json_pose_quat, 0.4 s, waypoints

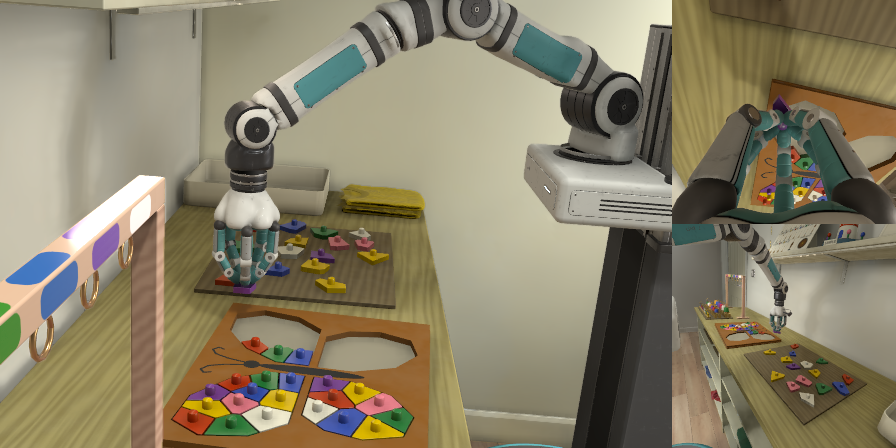R 677 277 844, 0 -1 -100, -71 71 0, 8, tips 0 -14 146, 11 -4 146, 6 9 146, -7 9 146, -13 -4 146. Base. Camera 493 1521 1313, 3 -96 -28, -100 -5 7
{"arm": {"position": [0.677, 0.277, 0.844], "rotation": [0.003, 0.383, -0.924, 0.002], "gripper": 0.008, "thumb": [0.000, -0.014, 0.146], "index": [0.011, -0.004, 0.146], "middle": [0.006, 0.009, 0.146], "ring": [-0.007, 0.009, 0.146], "little": [-0.013, -0.004, 0.146]}, "base": [0.000, 0.000, 0.000]}

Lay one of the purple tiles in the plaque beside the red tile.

{"arm": {"position": [0.664, 0.336, 0.834], "rotation": [0.000, 0.518, -0.856, 0.000], "gripper": 0.000, "thumb": [0.000, -0.003, 0.139], "index": [-0.008, 0.003, 0.133], "middle": [-0.001, -0.003, 0.137], "ring": [0.004, -0.005, 0.135], "little": [0.003, 0.002, 0.136]}}
